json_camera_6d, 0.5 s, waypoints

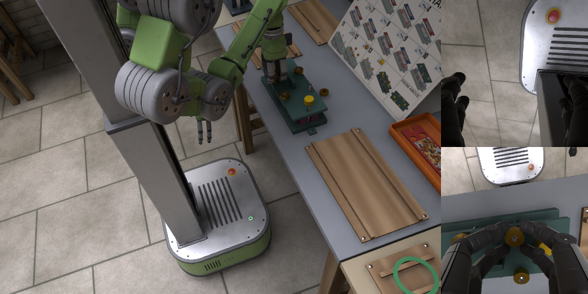R 163 -216 1043, 15 60 78, -17 -76 62, 12, tips 18 -14 146, 18 14 147, -18 15 146, -18 -15 147. L -86 -85 1454, -12 57 81, 30 80 -52, 126, tips 18 74 147, 18 -74 147, -18 -74 147, -18 74 147. Base. Camera 1601, -15 -60 -78
{"right": {"position": [0.163, -0.216, 1.043], "rotation": [-0.973, 0.230, 0.013, -0.173, -0.764, 0.622], "gripper": 0.012, "thumb": [0.018, -0.014, 0.146], "index": [0.018, 0.014, 0.147], "middle": [-0.018, 0.015, 0.146], "ring": [-0.018, -0.015, 0.147]}, "left": {"position": [-0.086, -0.085, 1.454], "rotation": [0.947, -0.179, 0.267, 0.297, 0.804, -0.516], "gripper": 0.126, "thumb": [0.018, 0.074, 0.147], "index": [0.018, -0.074, 0.147], "middle": [-0.018, -0.074, 0.147], "ring": [-0.018, 0.074, 0.147]}, "base": [0.000, 0.000, 0.000]}

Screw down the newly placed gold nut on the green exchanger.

{"right": {"position": [0.163, -0.216, 1.043], "rotation": [-0.229, 0.793, -0.564, -0.961, -0.094, 0.259], "gripper": 0.013, "thumb": [0.018, -0.014, 0.147], "index": [0.018, 0.014, 0.147], "middle": [-0.018, 0.015, 0.146], "ring": [-0.018, -0.015, 0.147]}, "left": {"position": [-0.087, -0.085, 1.454], "rotation": [0.947, -0.178, 0.267, 0.297, 0.803, -0.516], "gripper": 0.126, "thumb": [0.018, 0.074, 0.147], "index": [0.018, -0.074, 0.147], "middle": [-0.018, -0.074, 0.147], "ring": [-0.018, 0.074, 0.147]}, "base": [0.000, 0.000, 0.000]}
